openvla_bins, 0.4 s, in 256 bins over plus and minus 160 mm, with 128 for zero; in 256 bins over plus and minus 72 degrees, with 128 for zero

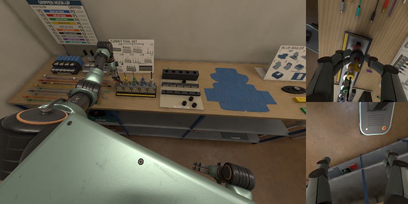R 308 394 567, 0 54 84, -91 -35 23, 126, tips 0 -75 146, 12 74 147, -12 74 147. L -289 -201 815, 0 55 83, -16 -82 54, 29, tips 0 24 145, 12 -20 146, -12 -23 147. Base. Head 24 57. Camera 738, 0 -55 -84

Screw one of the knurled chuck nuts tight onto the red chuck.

128 128 128 128 128 128 255 128 128 128 128 128 128 128 128 128 128 128 128 128 106 94 72 128 131 128 128 124 128 128 125 128 128 128 128 128 128
